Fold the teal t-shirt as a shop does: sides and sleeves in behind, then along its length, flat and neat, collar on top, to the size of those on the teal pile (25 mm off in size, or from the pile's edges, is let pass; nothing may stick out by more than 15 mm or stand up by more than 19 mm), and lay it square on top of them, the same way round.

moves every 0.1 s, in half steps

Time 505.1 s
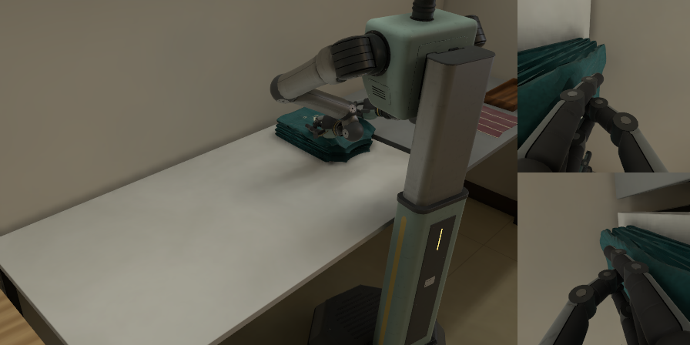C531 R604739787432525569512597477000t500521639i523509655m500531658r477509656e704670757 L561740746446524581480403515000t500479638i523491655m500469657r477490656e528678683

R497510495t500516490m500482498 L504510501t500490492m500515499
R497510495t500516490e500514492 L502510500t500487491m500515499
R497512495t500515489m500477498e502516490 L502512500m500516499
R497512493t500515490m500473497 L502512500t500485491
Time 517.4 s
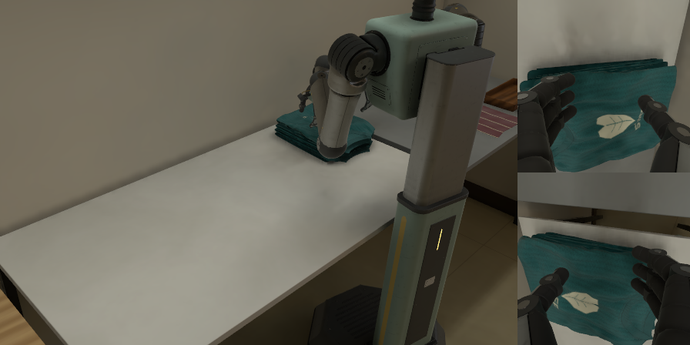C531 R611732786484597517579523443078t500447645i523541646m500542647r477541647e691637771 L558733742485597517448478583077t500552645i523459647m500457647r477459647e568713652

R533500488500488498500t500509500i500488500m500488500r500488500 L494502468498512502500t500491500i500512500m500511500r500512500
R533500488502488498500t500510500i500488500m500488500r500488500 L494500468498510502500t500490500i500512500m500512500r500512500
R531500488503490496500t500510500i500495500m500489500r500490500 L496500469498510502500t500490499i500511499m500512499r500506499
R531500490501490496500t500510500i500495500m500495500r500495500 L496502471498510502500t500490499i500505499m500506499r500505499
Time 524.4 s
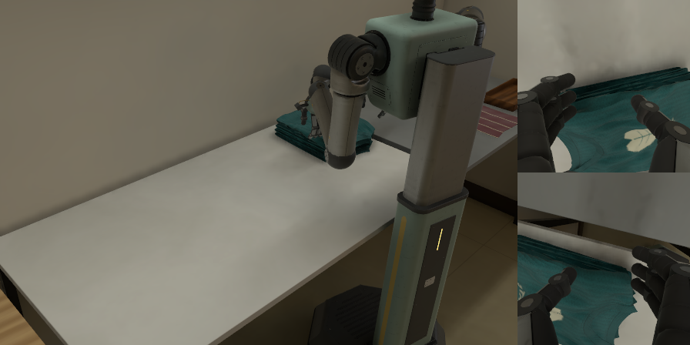C531 R627737782487598515585519451069t500456645i523543646m500543647r477543646e704638767 L557737728487598514456482588068t500544645i523457647m500458647r477457647e573716640

R500468498503508505500t500498500i500501500m500501500r500501500 L499472496507494504500t500502500i500499500m500498500r500499500
R492478498503506505500t500495500i500505500m500505500r500505500 L502480502504494501500t500505500i500495500m500495500r500495500
R484488499502506502500t500491500i500508500m500508500r500508500 L502486509502494500500t500509500i500492500m500491500r500492500
R479490502500506502500t500489500i500511500m500511500r500511500 L503488515500494500500t500511500i500489500m500489500r500489500
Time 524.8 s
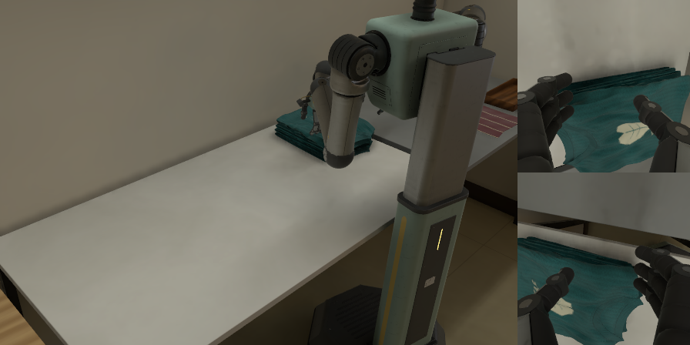C531 R625733782485597517582522447079t500451645i523548647m500548647r477548647e705637766 L558733730485598516452479585079t500549645i523452647m500452647r477452647e572716641

R475488501500506502500t500488500i500512500m500512500r500512500 L505488517500494498500t500513500i500488500m500488500r500488500
R473484501500506502500t500486500i500512500m500512500r500512500 L506486520502492498500t500513500i500488500m500488500r500488500
R473484501500506502500t500487500i500512500m500512500r500512500 L508486520502492498500t500512500i500488500m500488500r500488500
R469484502500508502500t500487500i500511500m500512500r500511500 L508484522502492498500t500513500i500488500m500489500r500488500
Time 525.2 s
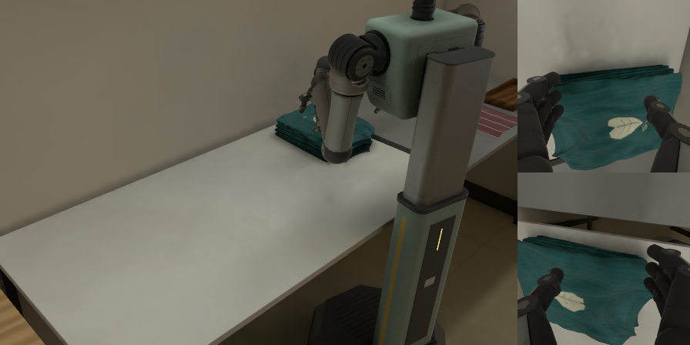C531 R620730783484597517579523443107t500437645i523562647m500562647r477562647e701636768 L559731735485598516447478582107t500562645i523438647m500438647r477438647e571715646

R469482502500510502500t500490500i500509500m500512499r500509500e465488511 L508484522502492498500t500512500i500488500m500491500r500488500
R467482503500510502500t500488499i500509500m500507500r500509500 L507482524504492499500i500493500m500490499r500493500e486492528
R467484503500508502500t500492500m500506500 L507482524502492498500i500494500m500493500r500494500
R467482501500508502500i500505500r500505500 L507484524502492498500t500505500
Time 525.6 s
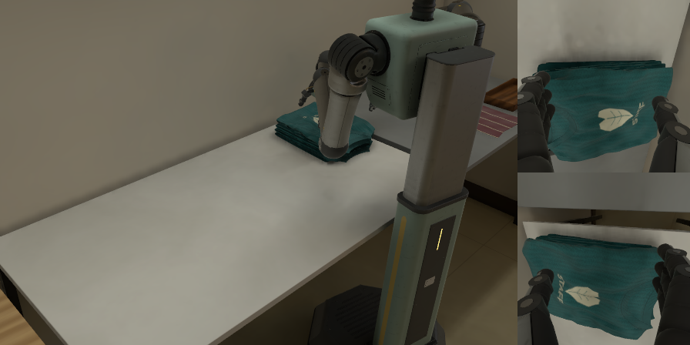C531 R612727784484597517574523437126t500425645i523572647m500573647r477573647e694634770 L561727741485597517442478578126t500572645i523427647m500426646r477427647e569713652

R469482500500508502500r500502500 L507484524502492498500
R469484502500508502500 L508484522502492500500
R471484502500508502500 L508484520502492500500
R473484501502508502500 L506486520502492498500
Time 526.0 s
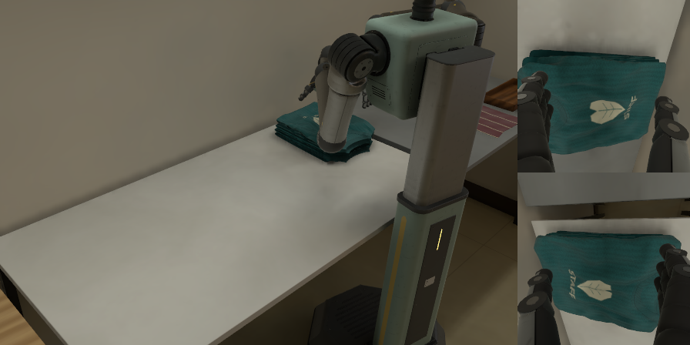C531 R606723785484597518570524433126t500424645i523574647m500574647r477574647e688633772 L562724746484597517437477574126t500576645i523426647m500426647r477426647e568711658

R475486501502506502500 L505486517504494499500e490490520
R478488499500506502500 L505488513502494498500e486492518
R482490498 L504490511e487492516
R490494498500502500500
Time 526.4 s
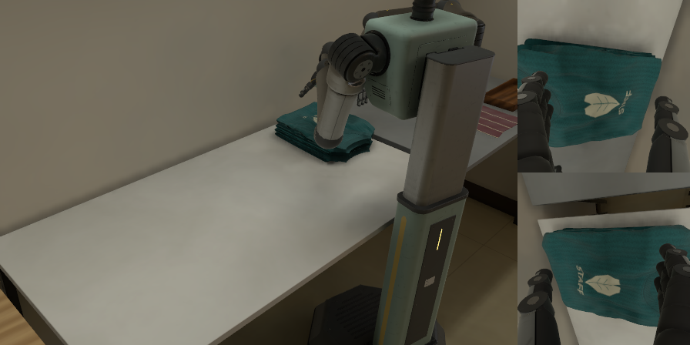C531 R601721786483597518567525430126t500424645i523574647m500574647r477574647e684632772 L563722750484597517434476571126t500576645i523426647m500426647r477426647e566709662

R496496497 L500496500502500500500
hold
hold
hold
hold
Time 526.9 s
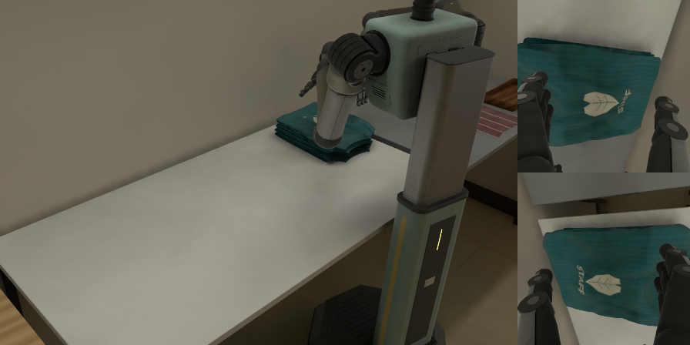C531 R601721786483597518567525430126t500424645i523574647m500574647r477574647e684632772 L564722750484597518434476571126t500576645i523426647m500426647r477426647e565709662

R500494498 L498496498
R500482498e498488500 L498484498e502484502
R498466498e498470500 L501466496e502466502
R499454496e498458500 L501452496e501456504
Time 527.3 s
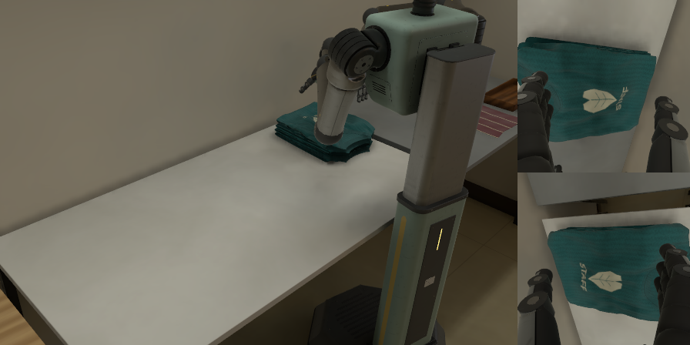C531 R601716786483597518567525430126t500424645i523574647m500574647r477574647e684629772 L564717750484597518434476571126t500576645i523426647m500426647r477426647e565705662

R499448494e498456500 L501448496e500456508
R499450496e498458500 L498450498e500456508
R498456498e498460500 L498456498e499458504
R500460498e498462500 L498460498e500460502
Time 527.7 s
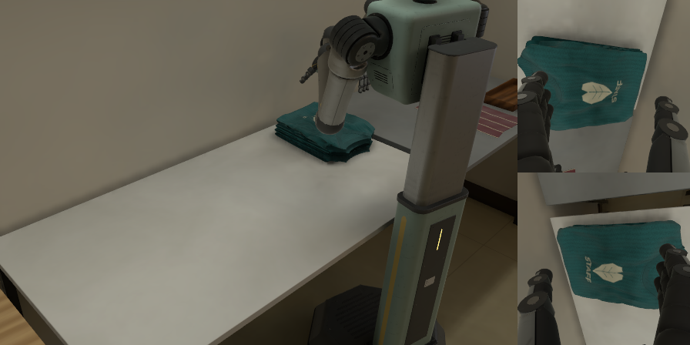C531 R601707786483597518567525430126t500424645i523574647m500574647r477574647e684619772 L563708750484597518434476571126t500576645i523426647m500426647r477426647e566696663

R500462498e498462500 L501462496e500460502
R498466498e498464502 L501466496e500460500
R498476498e496472501 L499478496e497466495
hold
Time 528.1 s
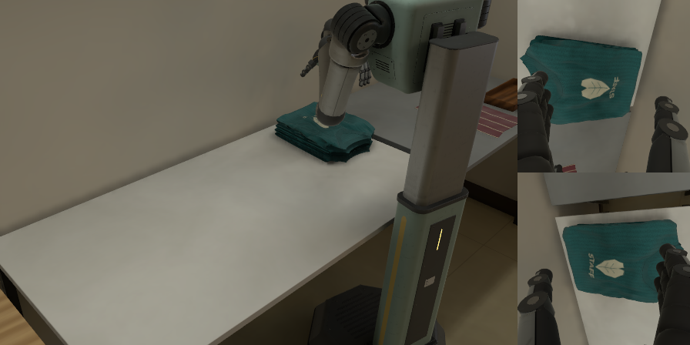C531 R601700786483597518567525430126t500424645i523574647m500574647r477574647e684611772 L563701750484597518434476571126t500576645i523426647m500426647r477426647e565688662

L498498498
hold
hold
R501496496
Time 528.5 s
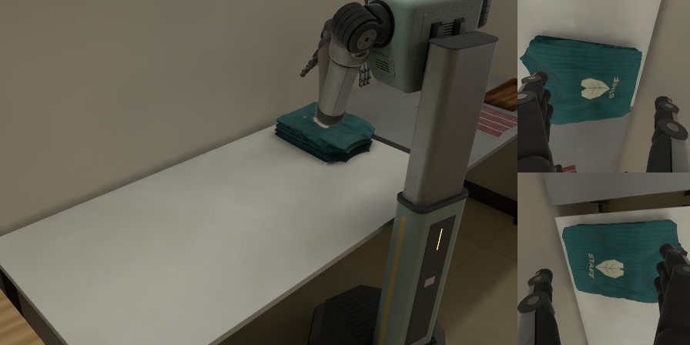C531 R601700786483597518567525430126t500424645i523574647m500574647r477574647e684611772 L563701750484597518434476571126t500576645i523426647m500426647r477426647e565688662

hold
hold
hold
hold
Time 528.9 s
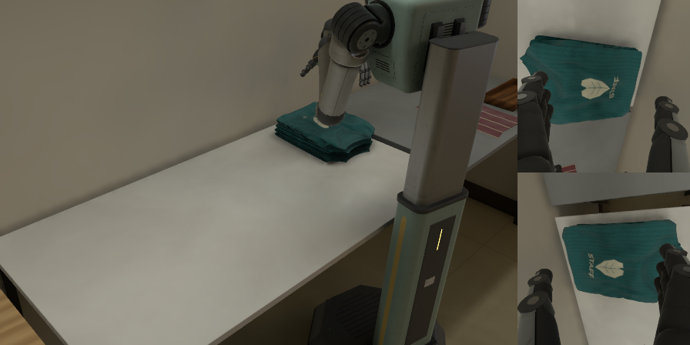C531 R601700786483597518567525430126t500424645i523574647m500574647r477574647e684611772 L563701750484597518434476571126t500576645i523426647m500426647r477426647e565688662

hold
hold
hold
hold
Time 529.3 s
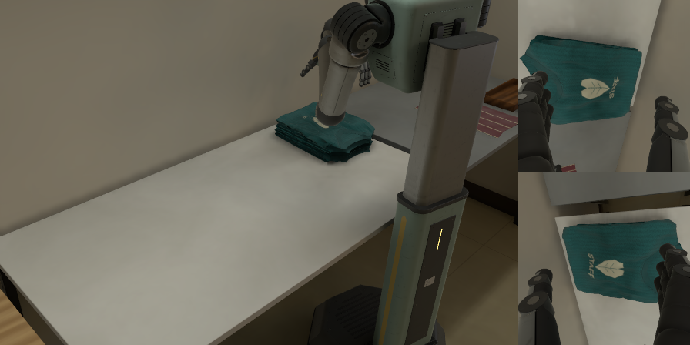C531 R601700786483597518567525430126t500424645i523574647m500574647r477574647e684611772 L563701750484597518434476571126t500576645i523426647m500426647r477426647e565688662

done
